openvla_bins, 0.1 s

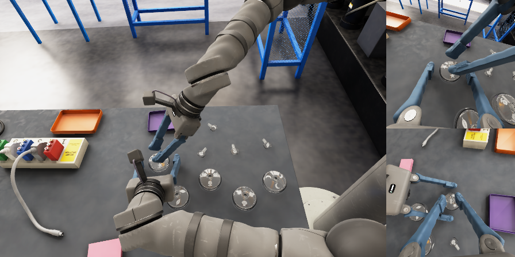R -95 63 616, -50 68 53, -33 -72 60, 24. L -96 97 644, -2 -29 96, 99 -11 -1, 88. Camera 581, -7 -62 -78

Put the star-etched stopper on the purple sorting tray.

127 129 129 128 128 128 50 128 128 128 128 128 128 107
